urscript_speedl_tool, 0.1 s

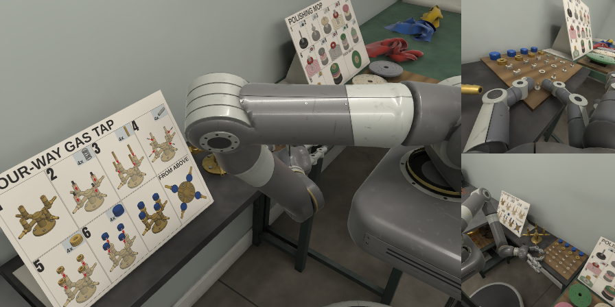R 139 700 964, -6 14 99, 100 -6 7, 14, tips 0 -19 176, 30 124 157, 0 18 178, -30 125 157. Base. Camera 727, 0 61 79, 100 0 0

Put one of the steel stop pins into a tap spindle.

speedl(in_tool([-0.005, -0.001, 0.000, 0.00, 0.00, 0.00]), a=5)
rq_move(238)
set_thumb([0.000, 0.000, 0.000])
set_index([0.000, -0.009, 0.008])
set_middle([0.000, 0.000, 0.000])
set_ring([0.000, 0.000, 0.000])
set_base([0.000, 0.000, 0.00])
